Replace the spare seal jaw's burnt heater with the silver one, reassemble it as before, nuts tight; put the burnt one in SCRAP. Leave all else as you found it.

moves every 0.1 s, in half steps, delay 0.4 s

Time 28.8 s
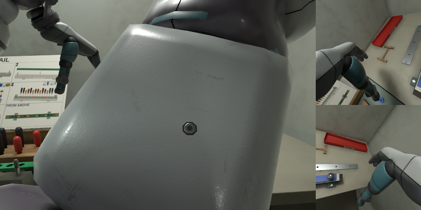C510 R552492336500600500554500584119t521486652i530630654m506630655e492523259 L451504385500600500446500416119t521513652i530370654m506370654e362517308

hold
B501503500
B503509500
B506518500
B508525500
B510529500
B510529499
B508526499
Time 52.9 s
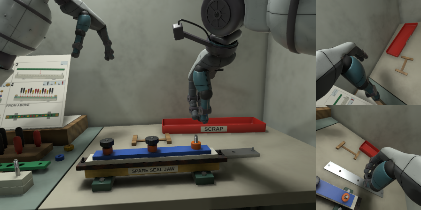C510 R533524374500600499496501600019t521538653i535577655m509577654e601488256 L450479417500600500446500416119t521513652i530370654m506370654e368514375

R523546560
R515570535
R508584517
R503590505e491540493
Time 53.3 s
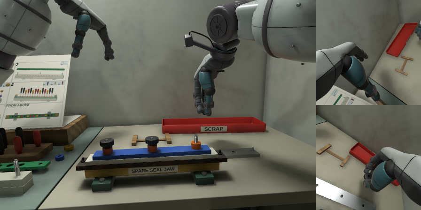C510 R540525393499600499496501600019t521538653i535577655m509577654e595487269 L450479417500600500446500416119t521513652i530370654m506370654e368514375

R500584500e493534491
R498562500
R498540500
R500516500
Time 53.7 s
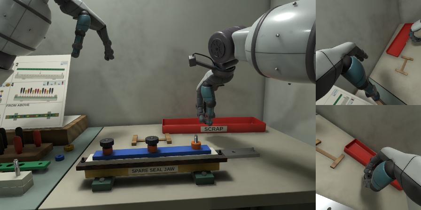C510 R545538405500600499496501600019t521538653i535577655m509577654e591494274 L450479417500600500446500416119t521513652i530370654m506370654e368514375

hold
hold
hold
Rt501508498i499495499m500497499
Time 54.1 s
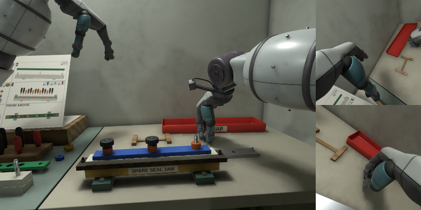C510 R545552405500600500497500600019t521537653i535576655m509577654e589499273 L450479417500600500446500416119t521513652i530370654m506370654e368514375

Rt500501500i500500501m500499500
Rt500499500i500501500m500501500
hold
Rt500500499i500502500m500501500
Ri500502500m500502500
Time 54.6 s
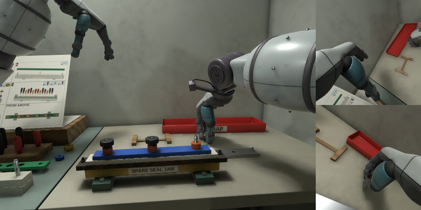C510 R545552405500600500497500600020t521537653i535576655m509578654e589500273 L450479417500600500446500416119t521513652i530370654m506370654e368514375

Rt501496500i500507500m500505500
Rt501491500i500514500m500509500
Rt501490500i499515500
Rt501491501i499512500
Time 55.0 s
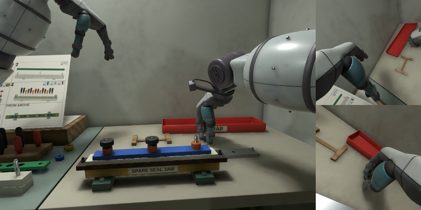C510 R545552405500600500497500600023t521535653i534577655m509579654e589500273 L450479417500600500446500416119t521513652i530370654m506370654e368514375

Rt500494500i499508500
hold
Rt500501500i500499500
Rt500503501i501497501
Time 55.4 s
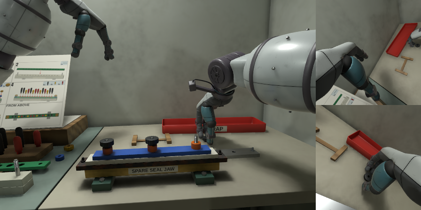C510 R545552405500600500497500600041t522527653i534589654m509587654e589500273 L450479417500600500446500416119t521513652i530370654m506370654e368514375

R500494498
R500476498t500503500i500496500
R500448500t500504499i500499500m500499500
R498426500t500509498i499497499m500496499e509462505
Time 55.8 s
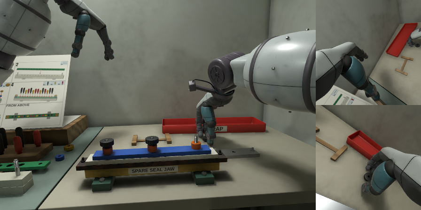C510 R545552405500600500497500600046t522524653i533593654m509588654e589500273 L450479417500600500446500416119t521513652i530370654m506370654e368514375

R495416493500502500500t500501500i500499500m500501500e511458506
R486414484500508500500t500497501i500499500m500502501e512460502
R476426470500514500500
R462440458500520500500
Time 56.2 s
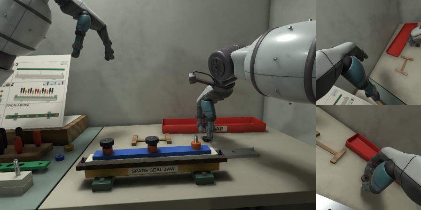C510 R545545405500600500497500600039t522529653i534590655m509588654e590498273 L450479417500600500446500416119t521513652i530370654m506370654e368514375

R450462442500528500500t500499500
R439478432498532500500e505496493
R434492425498536500500
R434498425498536500500
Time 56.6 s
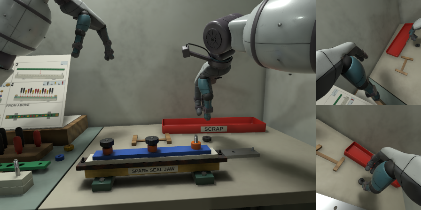C510 R541528400500600501504499600040t522528653i534589654m509589655e593490273 L450479417500600500446500416119t521513652i530370654m506370654e368514375

R432502425498536500500e490510515
R432500425498536500500e484506526
R431500423498536500500e479510533
R433502423498536500500e474510539
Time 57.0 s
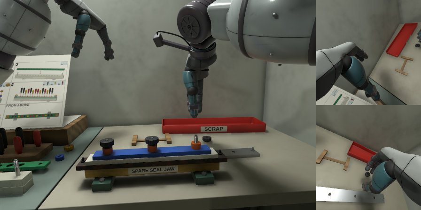C510 R529524386500600501527499596041t522528653i534589654m509589655e594489271 L450479417500600500446500416119t521513652i530370654m506370654e368514375

R432502425498536500500e474480549
R434502427498536500500e477442557
R443502435496530497500e479426558
R455504449496524497500e480436550
